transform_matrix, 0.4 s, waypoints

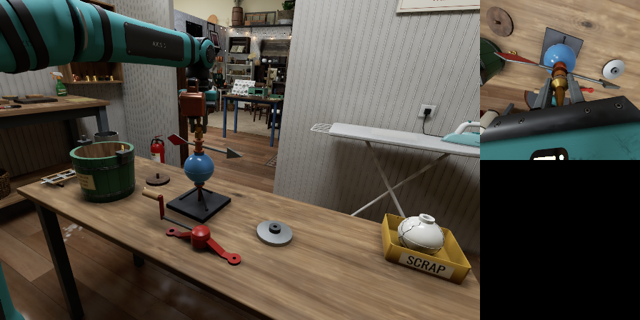R 590 251 287, 0 0 -100, 75 -66 0, 28. Camera 206 -389 471, 62 69 -36, 76 -65 5
matrix: 0.657 0.754 0.000 0.590 0.754 -0.657 0.000 0.251 0.000 0.000 -1.000 0.287; gripper: 0.028

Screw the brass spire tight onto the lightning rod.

matrix: 0.697 0.717 -0.001 0.591 0.717 -0.697 -0.001 0.251 -0.002 0.000 -1.000 0.286; gripper: 0.018
